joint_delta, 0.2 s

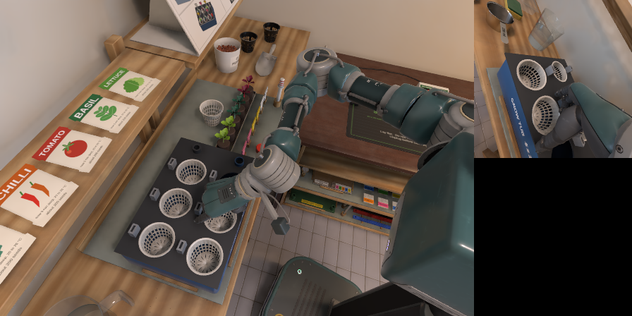R joints 78 24 -93 124 41 -77 54, 425 91 118, 14 -14 -98, 69 73 -1, 71, tips 15 -12 123, 15 104 124, 6 43 74, -10 40 66, -22 39 59. Torso joints 686. Base. Camera 277 320 731, 26 -53 -81, -87 -50 5

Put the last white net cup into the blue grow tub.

R515503517499522503487501t500499499i500502500m500500500r500500500l500500499 B500500500
